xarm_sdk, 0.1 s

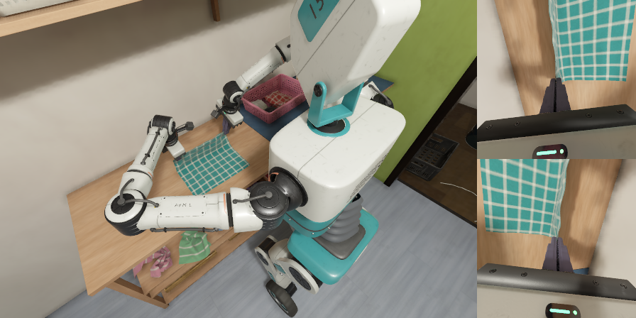R 535 8 112, 36 1 -93, 93 -7 35, 2. L 557 261 113, 35 -8 -93, -93 4 -35, 2. Base. Camera -118 419 773, 54 -38 -75, -66 -75 -9
right.set_servo_cartesian([535.1, 7.6, 111.9, 159.2, -1.9, 86.4])
right.set_gripper_position(12)
left.set_servo_cartesian([556.6, 260.5, 112.8, -159.2, -3.4, -93.7])
left.set_gripper_position(12)
base.move(0.0, 0.0, 0.0)

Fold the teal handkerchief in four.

right.set_servo_cartesian([511.4, 10.6, 105.6, 158.1, -2.0, 86.4])
right.set_gripper_position(0)
left.set_servo_cartesian([533.0, 263.6, 106.1, -157.9, -3.3, -93.7])
left.set_gripper_position(0)
